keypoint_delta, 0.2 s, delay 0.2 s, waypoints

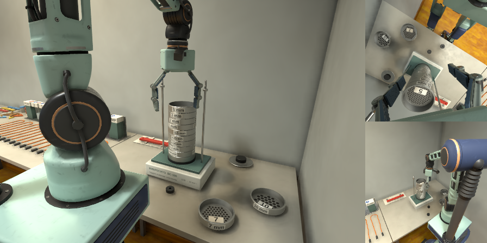R -17 159 648, 0 100 1, -94 0 -33, 126. Base. Camera 465, 0 31 95, 100 -2 0

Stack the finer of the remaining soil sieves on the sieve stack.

R540570442500500497500500495 B500500500
